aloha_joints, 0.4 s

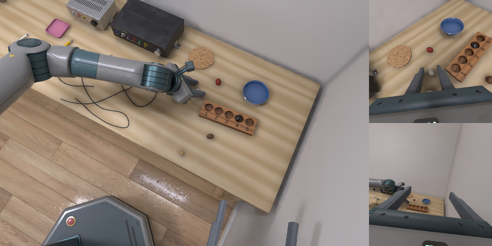R joints 23 8 -15 125 -127 61 -16, 615 23 343, 56 82 -8, 83 -56 -2, 128. L joints 23 54 -36 100 -148 63 46, 654 466 23, 56 11 -82, 20 -98 0, 42. Torso joints 762. Camera 486 75 883, 9 31 -95, 96 -30 -1
[0.401, 0.944, -0.623, 1.753, -2.584, 1.099, 0.811, 0.33, 0.394, 0.146, -0.270, 2.177, -2.225, 1.069, -0.287, 1.00, 0.762]

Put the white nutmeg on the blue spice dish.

[0.401, 0.939, -0.623, 1.750, -2.591, 1.104, 0.818, 0.02, 0.394, 0.146, -0.270, 2.177, -2.224, 1.068, -0.287, 1.00, 0.762]
